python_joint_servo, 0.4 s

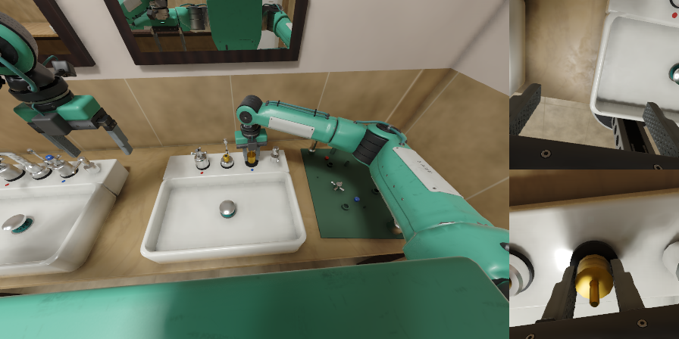R joints 76 19 -80 89 77 -95 63, 606 -29 132, 0 -1 -100, 8 -100 1, 36. L joints 102 68 -77 122 -73 108 -123, 446 333 351, 0 0 -100, 0 -100 0, 110. Torso joints 643. Base. Camera 132 -4 629, 63 -5 -77, -8 -100 0
right.servo_j([1.334, 0.335, -1.402, 1.547, 1.340, -1.656, 1.103])
right.gripper.move(0.036)
left.servo_j([1.779, 1.187, -1.344, 2.122, -1.278, 1.885, -2.153])
left.gripper.move(0.110)
torso.move(0.643)
base.move(0.000, 0.000, 0.000)

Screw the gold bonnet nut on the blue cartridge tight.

right.servo_j([1.285, 0.325, -1.335, 1.546, 1.291, -1.705, 1.997])
right.gripper.move(0.032)
left.servo_j([1.780, 1.187, -1.344, 2.121, -1.277, 1.886, -2.153])
